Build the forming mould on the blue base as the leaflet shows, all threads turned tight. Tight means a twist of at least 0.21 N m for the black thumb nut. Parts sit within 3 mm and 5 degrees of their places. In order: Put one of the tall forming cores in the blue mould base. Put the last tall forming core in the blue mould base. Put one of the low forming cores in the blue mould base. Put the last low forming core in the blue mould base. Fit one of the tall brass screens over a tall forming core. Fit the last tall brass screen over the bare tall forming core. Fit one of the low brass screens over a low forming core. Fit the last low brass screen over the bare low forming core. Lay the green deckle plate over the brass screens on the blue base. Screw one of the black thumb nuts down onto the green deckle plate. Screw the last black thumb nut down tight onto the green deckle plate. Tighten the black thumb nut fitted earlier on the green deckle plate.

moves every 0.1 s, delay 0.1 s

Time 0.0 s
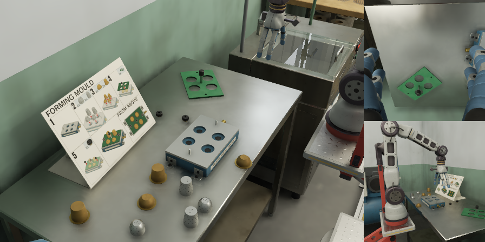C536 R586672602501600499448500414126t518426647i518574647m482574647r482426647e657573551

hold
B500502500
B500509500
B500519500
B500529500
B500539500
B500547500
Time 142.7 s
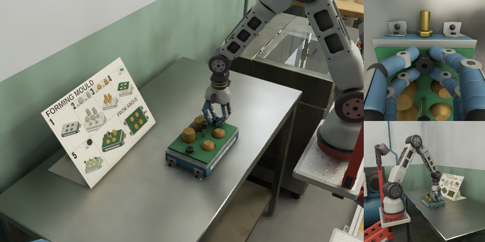C536 R534725557500600500587500451010t518487647i518513647m482513647r482487647e590588541

Rt500506500i500494500m500494500r500506500
Rt500501500i500494500m500494500r500506500
Rt500505497i500494497m500494497r500506497
R500500500500504500500t500512493i500483491m500483491r500516491
R500500500500525500500t500517492i500478488m500478488r500522488
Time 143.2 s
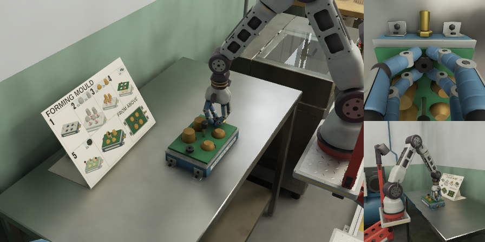C536 R534725557500600500586500450003t518490647i518510647m482509647r482491647e590588541

R500500500500548500500r500520490
R500499500500562500500i500481490
R500499500500564500500t499513493i500480489m500480489r500520489
R500499500500565501500t499514492i500477487m500478487r500523487
R500499500500565501500t499516491i500475485m500475485r500525485
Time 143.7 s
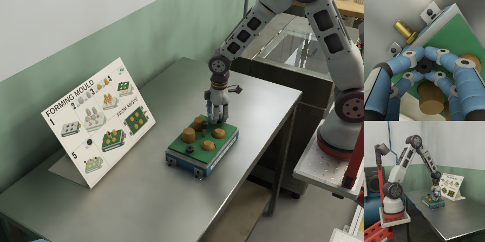C536 R534725557500600500507500400000t519495645i518506645m482505645r482493645e590588541

R500499500499565500500
R500499500499564500500m500476485
R500498501499565500500i500476486m500475485r500526485
R501498500500565500500t499513493
R501498500500565500500
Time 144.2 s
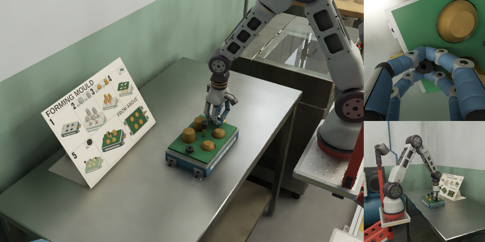C536 R534725557500600500413500450000t519499643i518504645m482505645r482494645e590588541

R501498500500564500500i500476485
R501499500499565500500
R501499500499565501500t499513493
R501498500499565501500
R501498500499564500500
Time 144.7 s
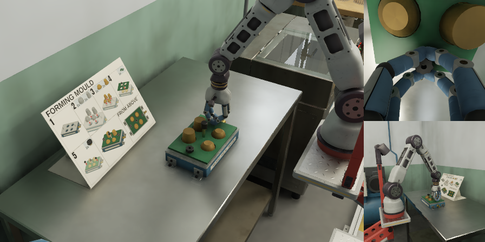C536 R534725557500600500417500556000t520499644i518505645m482505645r482494645e590588541

R501499499499565500500
R501499499500565500500
R500499499500565500500
R500499499499565500500
R500499499499565501500
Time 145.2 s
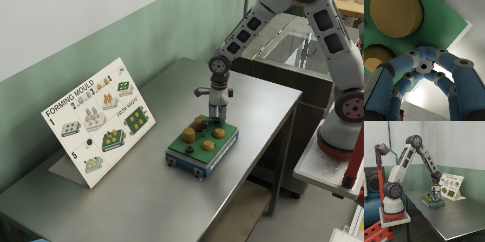C536 R534725557500600500514500599000t520499644i518505645m482505645r482494645e590588541

R500499499500564501500
R500499499500564500500
R500499499499565500500
R500499500499565500500
R500499500500561500500
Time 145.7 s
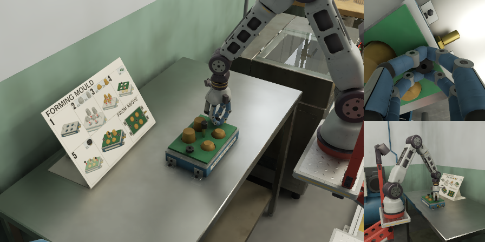C536 R534725557500600500595500531000t520499644i518505645m482504645r482494645e590588541

R499498500500541500500t499506496i500483490m500483490r500518490
R499498500500519500500t499493501i500499498m500500498r500502498
R499497500500504500500t499484503i500511501m500511501r500490501
R499496500500495501500t499483503i500514501m500513501r500488501
R500494500500473500500t498485503i500514502m500514502r500488502
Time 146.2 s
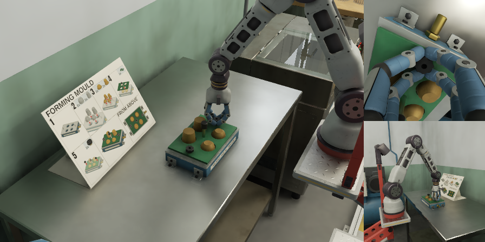C536 R534725557500600500600500496010t519487646i518512646m482512645r482487646e590587541

R501494500501451500500t499494501i500509501m500511502r500493501
R500496500501438500500t499500500i500502500m500503501r500499500
R500497500500435500500i500499500m500499500r500501500
R500500500500435499500m500497500
R500500500501435500500i500498500
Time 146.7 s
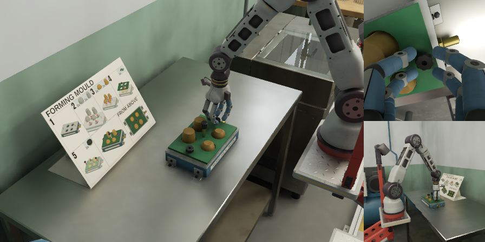C536 R534723557500600500558500581021t518482647i518519647m482519647r482482647e592587541

R500500500501435500500
R500500500500435500500
R500500500500436499500
R500500500500436500500
R500500500500435500500
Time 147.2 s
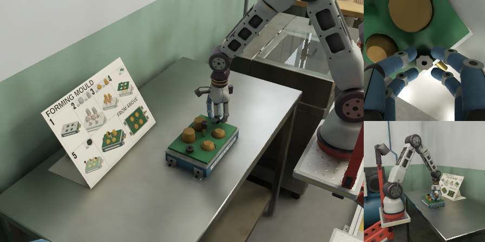C536 R534723557500600500453500588019t518482647i518518647m482518647r482482647e592587541

R500500500501435500500
R500500500501435500500
R500500500501435500500
R500500500500435499500
R500500500500435499500
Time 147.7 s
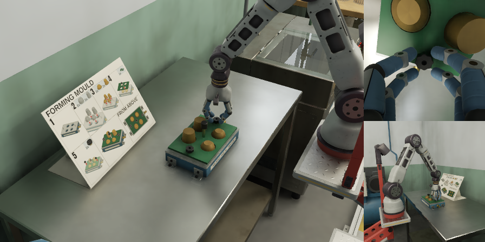C536 R534723557500600500400500495019t518482647i518518647m482518647r482482647e592587540

R500500500500435500500
R500500500501435500500
R500500500501436500500
R500500500501436500500
R500501500500435499500
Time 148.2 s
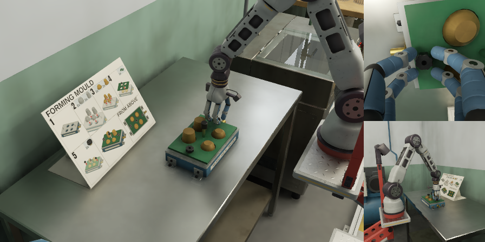C536 R534723557500600500460500408019t518482647i518518647m482518647r482482647e592587540

R500503500500435499500
R500504500500435500500
R500503500501435500500
R500503500501435500500
R500503500501439500500t500502500i500498500m500498500r500502500
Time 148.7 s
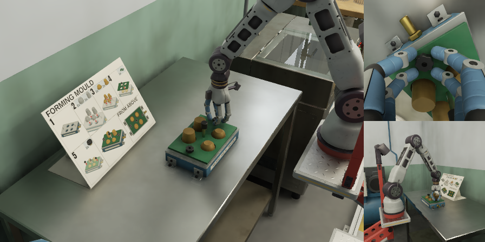C536 R534724557500600500566500425019t518482647i518518647m482518647r482482647e591587541

R501502500500461500500t500505500i500495500m500494500r500505500
Rr500505500
R500500500t500505500i500495500m500494500r500505500
Rt500505500i500495500m500494500r500505500
Rt500505500i500495500m500494500r500505500
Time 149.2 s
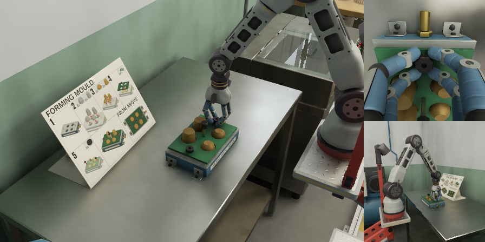C536 R534725557500600500587500451008t518488647i518512647m482511647r482488647e590587541

Rt500501500i500494500m500494500r500503500
Rt500505498i500493497m500492497r500507497
R500500500500514500500t500512494i500482491m500482490r500518491
R500501500500537500500t500520489i500474484m500473483r500528484
R500500500500556500500t500520489i500473484m500472483r500528484
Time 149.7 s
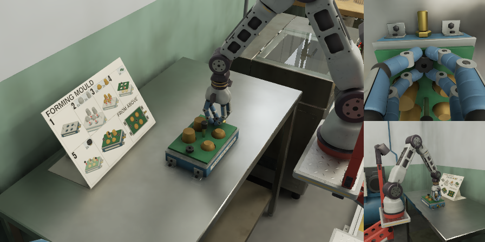C536 R534725557500600500575500434000t519493645i518506645m482506646r482494645e590588541

R500499500499564500500t500518490m500474484r500524486
R500499500499565501500t499517491i500478488r500523487
R500499500500565500500
R500498500500565500500
R500499500499565500500
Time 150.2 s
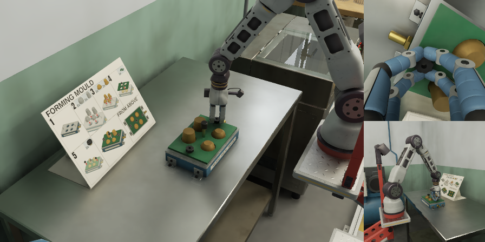C536 R534725557500600500474500404000t519494645i518505645m482506645r482494645e590588541

R500499500499564501500
R501499500500564500500
R501499500500565500500
R500499500500565500500
R500499500499565501500
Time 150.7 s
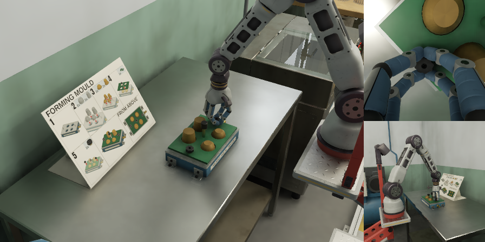C536 R534725557500600500402500481000t519494645i518505645m482506645r482495645e590588541

R500499500499565501500
R501499500500565500500
R500499500500565500500
R500499499500564500500i501477487m501474484r500524486
R500499499499565501500
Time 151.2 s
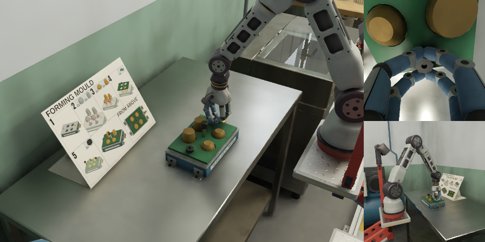C536 R534725557500600500440500580000t519494645i518505645m482506645r482495645e590588541

R500499500499565500500
R500499500500565500500
R500499500500564500500
R500499499500565501500
R500499500500565501500
